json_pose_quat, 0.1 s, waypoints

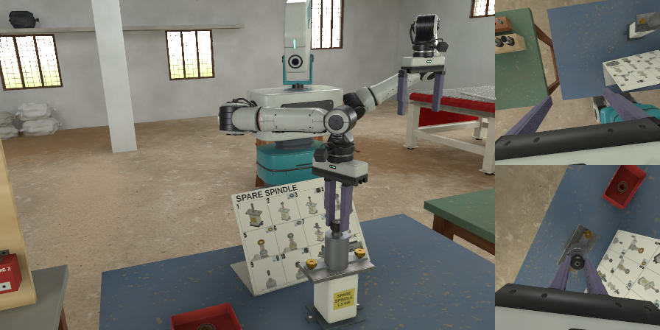R 587 -151 266, 0 0 -100, -94 -35 0, 32. L 342 300 477, 0 0 -100, 0 -100 0, 128. Base. Camera 1348 -641 689, -91 31 -29, 33 94 -4
{"right": {"position": [0.587, -0.151, 0.266], "rotation": [0.000, 0.821, -0.571, -0.001], "gripper": 0.032}, "left": {"position": [0.342, 0.300, 0.477], "rotation": [0.000, -1.000, 0.000, 0.000], "gripper": 0.128}, "base": [0.000, 0.000, 0.000]}

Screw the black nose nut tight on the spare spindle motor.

{"right": {"rotation": [0.000, 0.646, -0.763, -0.001], "gripper": 0.043}, "left": {"position": [0.343, 0.300, 0.476]}}
